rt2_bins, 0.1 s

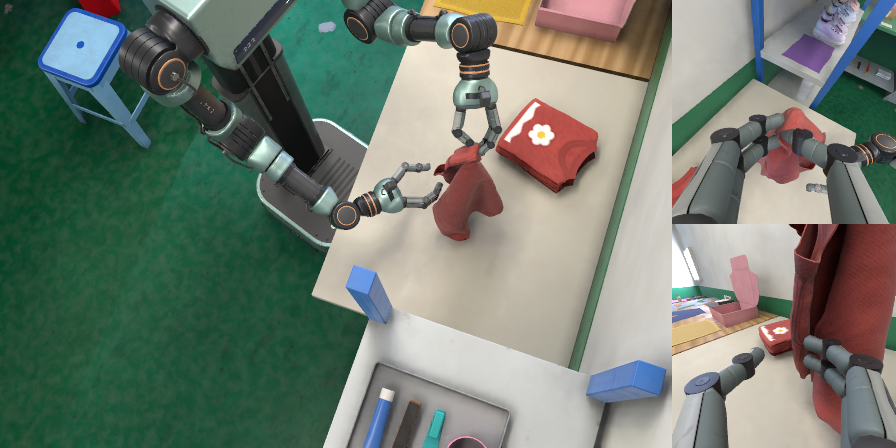R 498 25 193, 43 89 -16, 90 -43 0, 43, tips 0 -30 146, 12 30 146, -12 30 146. L 591 72 416, 50 -58 -64, -70 -71 11, 0, tips 0 4 142, 12 -8 145, -12 -6 144. Base. Camera 873 -413 1695, -31 13 -94, 76 63 -16

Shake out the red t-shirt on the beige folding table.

0 131 132 127 129 127 132 167 128 128 128 128 128 128 128 128 128 128 128 128 128 128 128 254 128 128 128 128 128 128 128 128 128 128 128 128
